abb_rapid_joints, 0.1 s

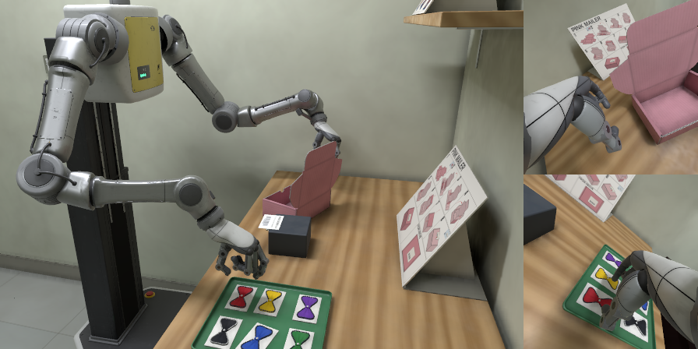R joints -2 41 -16 102 22 -54 28, 539 -442 868, 0 0 -100, 100 -6 0, 34, tips 14 16 125, 16 85 126, 7 47 80, -11 44 72. L joints 27 14 3 84 42 -81 -15, 678 240 938, -15 -27 -95, -89 46 1, 25, tips 15 -22 122, 17 -79 123, 7 -47 80, -11 -43 72. Torso joints 901. Base. Camera 764 -1250 1430, -20 92 -35, 98 21 -1
T_ROB_R: MoveAbsJ [-1.8,40.8,-15.7,102.4,21.8,-54.2,28.5], vmax, fine, tool0;
T_ROB_R: g_MoveTo 34.0;
T_ROB_R: Set_thumb [13.8,16.0,124.9];
T_ROB_R: Set_index [16.1,85.5,126.0];
T_ROB_R: Set_middle [6.8,47.0,80.4];
T_ROB_R: Set_ring [-10.8,43.5,71.5];
T_ROB_L: MoveAbsJ [26.9,13.8,3.0,83.5,41.9,-80.8,-15.0], vmax, fine, tool0;
T_ROB_L: g_MoveTo 25.1;
T_ROB_L: Set_thumb [15.0,-21.8,122.2];
T_ROB_L: Set_index [16.8,-79.1,123.4];
T_ROB_L: Set_middle [6.7,-47.1,80.3];
T_ROB_L: Set_ring [-11.0,-43.4,71.9];
Set_torso [901.1];
Set_base [0.0,0.0,0.0];

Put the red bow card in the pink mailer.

T_ROB_R: MoveAbsJ [-1.7,39.8,-16.2,99.3,21.4,-51.6,27.5], vmax, fine, tool0;
T_ROB_R: g_MoveTo 34.4;
T_ROB_R: Set_thumb [13.5,15.1,125.4];
T_ROB_R: Set_index [16.0,85.6,126.0];
T_ROB_R: Set_middle [6.7,47.0,80.5];
T_ROB_R: Set_ring [-10.8,43.5,71.8];
T_ROB_L: g_MoveTo 25.2;
T_ROB_L: Set_thumb [14.8,-21.8,122.2];
T_ROB_L: Set_index [16.7,-78.5,123.5];
T_ROB_L: Set_middle [6.7,-47.1,81.0];
T_ROB_L: Set_ring [-11.2,-43.4,71.8];
Set_base [-0.2,0.1,0.0];
